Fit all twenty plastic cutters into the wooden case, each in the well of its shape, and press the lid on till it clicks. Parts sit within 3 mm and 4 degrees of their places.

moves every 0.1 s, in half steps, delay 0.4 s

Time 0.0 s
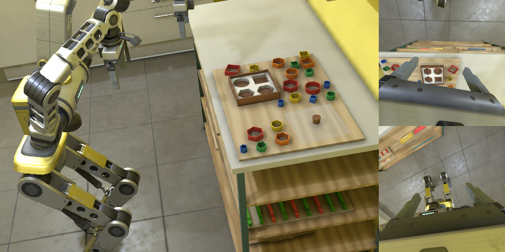C538 R419733616500600500491500400110e373704567 L472737694500600500509500600110e409711717

hold
R500496500 L500496500
R500484500e500484500 L500484500e500484500
R500468500e500466500 L500468500e500466500
R500454500e500456500 L500452500e501456497
R500446500e502454504 L500444500e504458491
R500450500e501456502 L500452500e503458496
R500458500e500458500 L500458500e500458500
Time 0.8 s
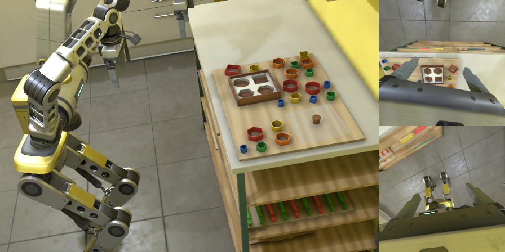C538 R419729616500600500491500400110e373700567 L472734694500600500509500600110e410708717

R500460500e500458500 L500460500e499458503
R500460500e500458500 L500458500e500458500
R500460500e500458500 L500460500e500458500
R500466500e499460498 L500466500e498458505
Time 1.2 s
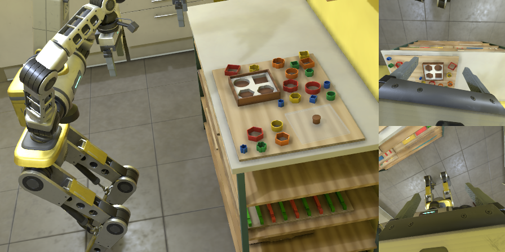C538 R419718616500600500491500400110e373691568 L472723694500600500509500600110e410698716

R500478500e500468496 L500480500e496464509
hold
R500500500
hold
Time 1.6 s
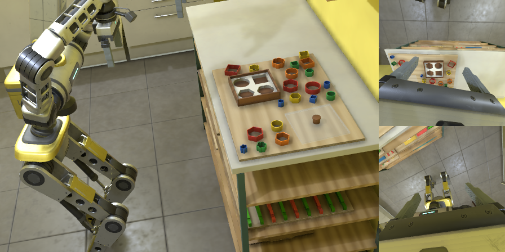C538 R419710616500600500491500400110e373682568 L472714694500600500509500600110e410689717

hold
hold
B504500497
B516500488
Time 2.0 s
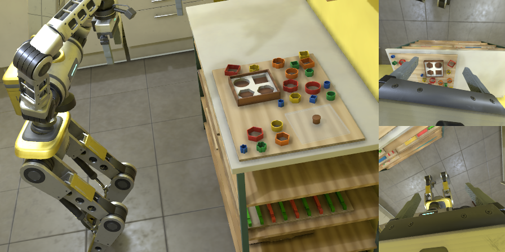C538 R419709616500600500491500400110e373680567 L472714694500600500509500600110e409687718

B531499475
L507502496 B545498464
B553498458
B554498457
R499500498 B548499461
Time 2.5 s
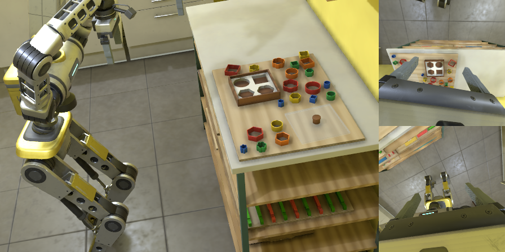C538 R421709615500600500489500401110e376680565 L476713691500600500511500599110e418687714

B537499470
B522499482
R497498504 L496498504 B510499490
B512500484
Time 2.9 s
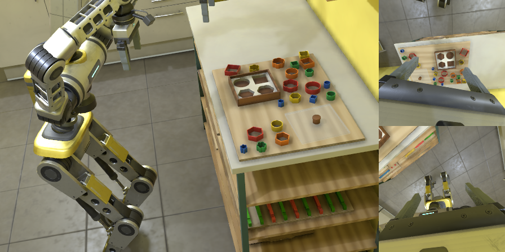C538 R440709600500600500475500403110e386680559 L504714669500600500525500597110e446687701

L498498501 B525500468
R504502496 B540499450
L507506492 B550497439
B553497437
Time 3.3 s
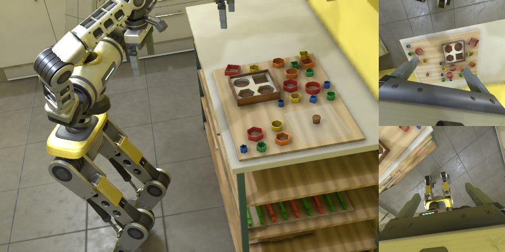C538 R444709596500600500471500404110e389680556 L511714662500600500529500596110e456687696

B549497442
B539498453
B525499469
B509500487
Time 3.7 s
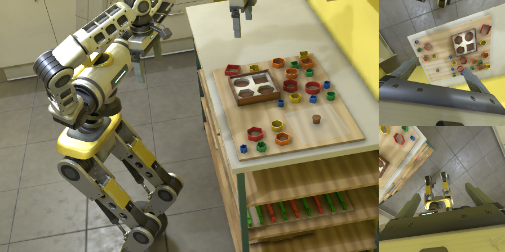C538 R452709577500600500455500411110e391680548 L530714631500600500545500589110e480687675

R496498506 L497496508
R498498505
hold
hold
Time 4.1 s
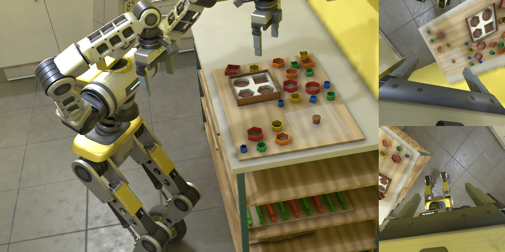C538 R456709566500600501446501416110e392680543 L539714611499600500554500584110e494687660

hold
L500500500
hold
hold
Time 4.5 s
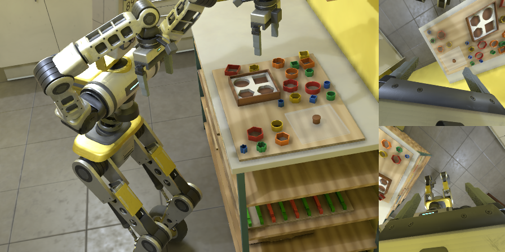C538 R456709567500600500447500415110e392680544 L538714613500600500553500585110e493687661

hold
L502516513500492500500
L504536525501482502492e515502548
L506560544502468504500e530512577
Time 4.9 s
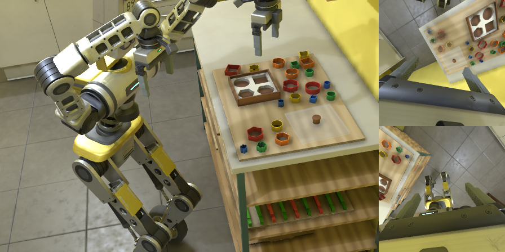C538 R456709567500600500447500415110e392680544 L538714612500600500553500585110e493687661

L506580557502456504489e539526595
L507594571501448506500e538538606
L508602579501442506492e538552606
L509604585501436506500e533564606
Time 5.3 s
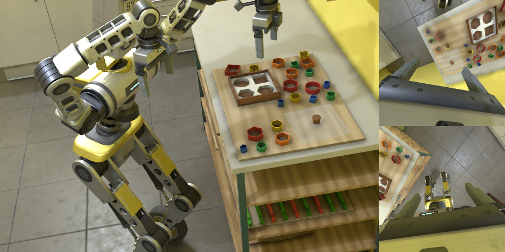C538 R456709567500600500447500415110e392680544 L539721617498600501542500591102e496688670

L509604585499434507492e527574603
L508600588497432508500e517582601
L510598591497430508492e507586597
L512594595497428508500e496590594
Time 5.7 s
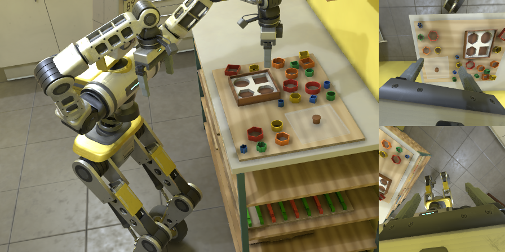C538 R456709567500600500447500415110e392680544 L541745636494600499495500600078e504699693

L514590598497426508492e482590590
L514584603496422506500e468590588
L515576605494418505492e456590582
L515562605494418505500
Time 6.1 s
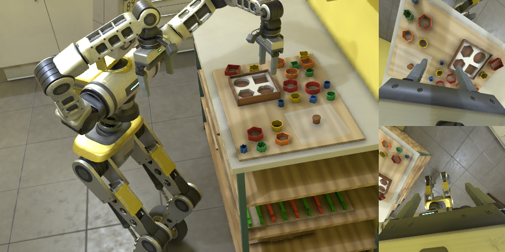C538 R456709567500600500447500415110e392680544 L543764653490599494452501587070e506717714

L515550600494422505491
L513530579495440503500
L509514554496460500500
L505504527500480500500
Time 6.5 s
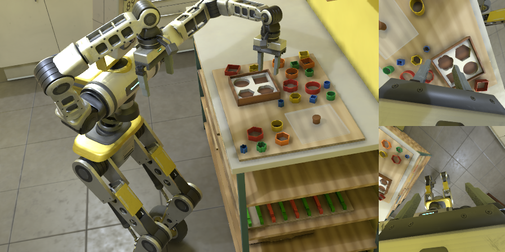C538 R456709567500600500447500415110e392680544 L546781678493598483408500539045e497736732

hold
L500500500500500500500
hold
L499500498500500500500
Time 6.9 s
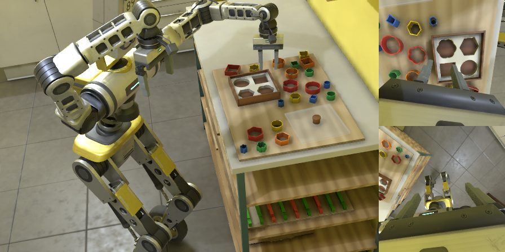C538 R456709567500600500447500415110e392680544 L547784688497598479401500513045e490743738

hold
hold
L502502495500500500486
L504506487
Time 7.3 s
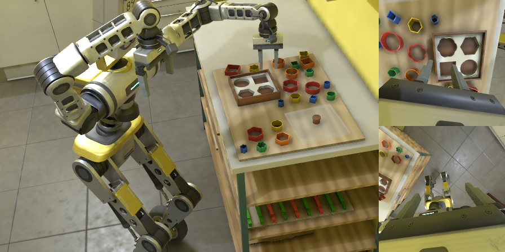C538 R456709567500600500447500415110e392680544 L547784688497598479401500513045e490743738

L508514467503496501500
L512522444504494500500
L517532422506494499500
L521538409508492498500
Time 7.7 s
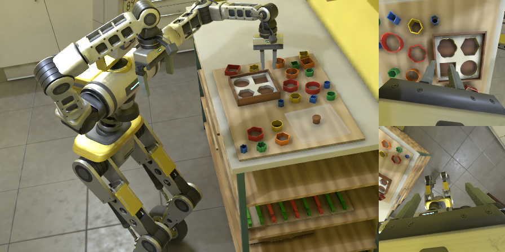C538 R456709567500600500447500415110e392680544 L548785686497598479401500513031e490743738

L520538407508492498500
L518534415506492499500
L515526436504494498500
L510516457502496499500
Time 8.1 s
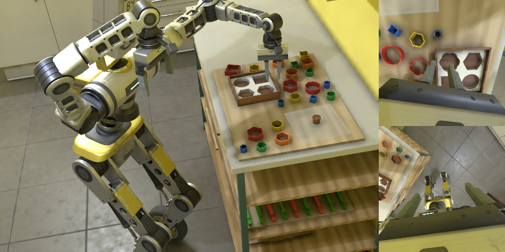C538 R456709567500600500447500415110e392680544 L551791671498599484400500508031e500735729

L505508479
hold
hold
L500498500
